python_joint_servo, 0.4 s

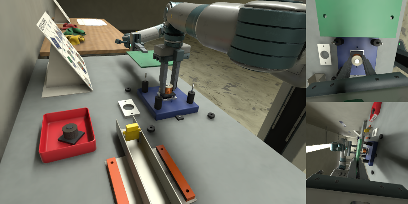R joints 70 51 -85 60 -7 94 -16, 613 -285 931, -23 97 0, 0 0 -100, 6. L joints 90 13 -91 100 90 -89 20, 553 -33 868, 0 0 -100, -92 -39 0, 39. Torso joints 615. Base. Camera 736 569 1175, -18 -84 -51, -98 17 7
right.servo_j([1.214, 0.898, -1.483, 1.055, -0.124, 1.642, -0.279])
right.gripper.move(0.006)
left.servo_j([1.578, 0.228, -1.583, 1.741, 1.570, -1.553, 0.344])
left.gripper.move(0.039)
torso.move(0.615)
base.move(0.000, 0.000, 0.000)

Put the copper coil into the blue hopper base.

right.servo_j([1.205, 0.894, -1.480, 1.048, -0.113, 1.649, -0.286])
right.gripper.move(0.001)
left.servo_j([1.566, 0.228, -1.594, 1.740, 1.556, -1.543, 0.352])
left.gripper.move(0.028)
torso.move(0.618)
